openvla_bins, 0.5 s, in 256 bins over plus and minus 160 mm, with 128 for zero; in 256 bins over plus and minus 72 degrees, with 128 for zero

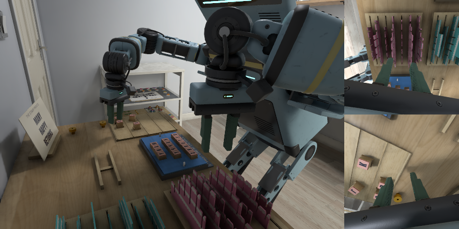R -213 14 820, -11 91 39, -46 30 -84, 36. L 88 59 430, -2 93 38, -98 5 -18, 36. Base. Camera 398, 3 -92 -38

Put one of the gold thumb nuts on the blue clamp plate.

62 126 132 130 94 118 84 133 134 112 128 132 130 83 128 128 128
